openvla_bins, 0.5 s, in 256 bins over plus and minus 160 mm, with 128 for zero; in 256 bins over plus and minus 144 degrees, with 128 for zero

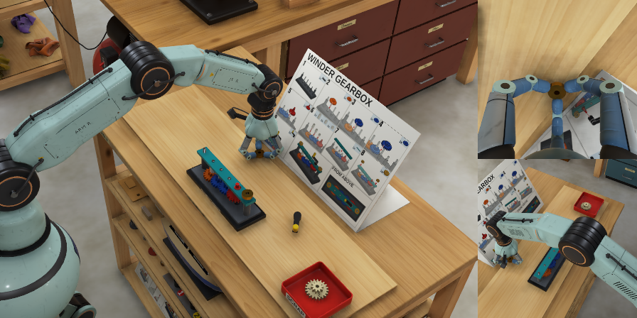R 58 -13 1761, -3 72 69, 83 -37 42, 26, tips 0 -21 133, 18 10 133, -18 10 133. Base. Camera 1222, 2 -72 -69

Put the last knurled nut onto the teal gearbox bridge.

128 119 119 128 128 128 13 128 133 126 122 125 126 133 124 126 128 128 128
